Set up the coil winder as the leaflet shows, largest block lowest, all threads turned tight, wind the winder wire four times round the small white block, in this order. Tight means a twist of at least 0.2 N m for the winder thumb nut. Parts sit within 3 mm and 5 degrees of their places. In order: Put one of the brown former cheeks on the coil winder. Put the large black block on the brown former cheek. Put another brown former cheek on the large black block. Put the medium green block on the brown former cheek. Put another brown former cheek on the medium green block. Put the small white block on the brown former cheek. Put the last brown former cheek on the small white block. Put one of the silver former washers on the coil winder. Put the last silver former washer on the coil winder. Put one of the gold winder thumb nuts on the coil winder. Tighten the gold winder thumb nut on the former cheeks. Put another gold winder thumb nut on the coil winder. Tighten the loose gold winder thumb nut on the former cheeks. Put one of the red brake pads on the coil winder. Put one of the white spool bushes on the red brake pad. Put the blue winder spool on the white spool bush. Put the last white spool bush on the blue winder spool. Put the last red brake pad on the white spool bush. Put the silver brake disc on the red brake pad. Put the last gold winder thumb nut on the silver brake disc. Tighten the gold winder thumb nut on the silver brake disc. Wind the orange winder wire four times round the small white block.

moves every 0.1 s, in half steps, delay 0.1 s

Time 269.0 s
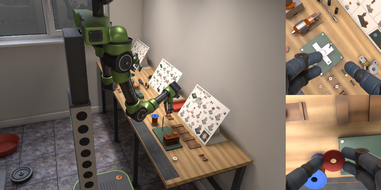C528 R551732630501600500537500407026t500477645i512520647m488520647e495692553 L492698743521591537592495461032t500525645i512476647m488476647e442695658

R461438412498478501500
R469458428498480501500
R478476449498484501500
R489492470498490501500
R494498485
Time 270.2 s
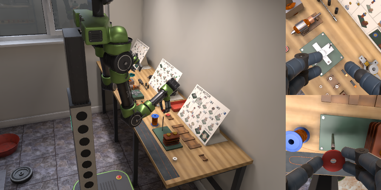C528 R543720613501600499551499414026t500477645i512520647m488520647e489695545 L492698743521591537592495461032t500525645i512476647m488476647e442695658

R498534496503500494500
R497550495504500491500
R497554495506498490500
R497550495
R497538495504500495500
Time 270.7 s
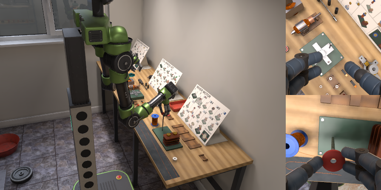C528 R543727612505600501552499414026t500477645i512520647m488520647e485696543 L492698743521591537592495461032t500525645i512476647m488476647e442695658

R498524496
hold
hold
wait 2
R498504496
R498506496
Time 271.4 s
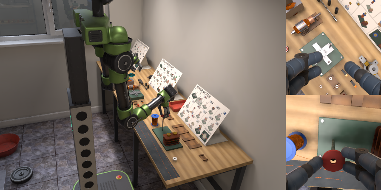C528 R543731612507600503552499414026t500477645i512520647m488520647e483697541 L492698743521591537592495461032t500525645i512476647m488476647e442695658

R498510496
R499512498
R501512497
hold
hold
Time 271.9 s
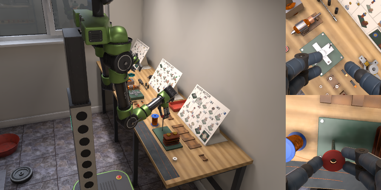C528 R543732613507600503551499414026t500477645i512520647m488520646e483697541 L492698743521591537592495461032t500525645i512476647m488476647e442695658

hold
hold
R498520496
R498542496
R498566496
R498578496i500492497m500493498
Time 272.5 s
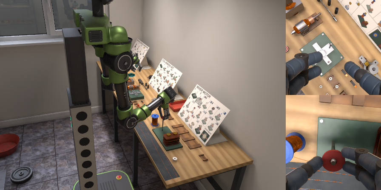C528 R543735612507600503552499414026t500477645i512520647m488520646e483697540 L492698743521591537592495461032t500525645i512476647m488476647e442695658

R498580496
R498576496499500498500t500506499i500494498m500495499
R498560496t500502500i500498500m500498500
R498544496t500499500i500501500m500501500
R498526496t500498500i500502500m500502500
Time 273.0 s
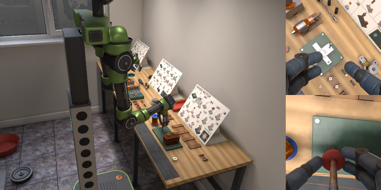C528 R543750612507600502552498414027t500476646i512520646m488520647e481697539 L492698743521591537592495461032t500525645i512476647m488476647e442695658

Rt500497500i500503500m500503500
Rt500496500i500504500m500504500
Rt500496500i500506500m500505500
Rt500499500i500504500m500504500
hold
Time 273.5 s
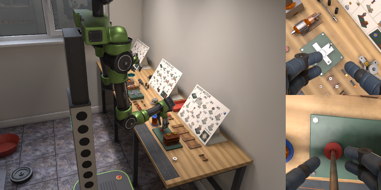C528 R543753612507600502552498414036t500472646i512525647m488524647e481697539 L492698743521591537592495461032t500525645i512476647m488476647e442695658

hold
hold
hold
R501480497
R501458497
R501430497
